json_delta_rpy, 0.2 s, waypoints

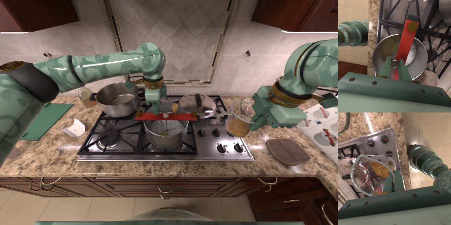R 342 -275 303, 10 0 -99, -99 -1 -10, 4. L 465 56 257, -1 1 -100, 100 -2 -1, 21. Base. Head 0 45. Camera 113 0 593, 71 0 -71, 0 -100 0

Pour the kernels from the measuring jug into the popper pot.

{"right": {"position": {"x": -0.3, "y": 0.2, "z": 1.9}, "rotation": {"roll": 0.1, "pitch": -0.5, "yaw": 0.0}, "grip": 0.00}, "left": {"position": {"x": 20.5, "y": -48.1, "z": 5.5}, "rotation": {"roll": -0.4, "pitch": -0.6, "yaw": 0.0}, "grip": 0.00}, "base": {"forward": 0.0, "left": -0.1, "turn_left": 0.0}}
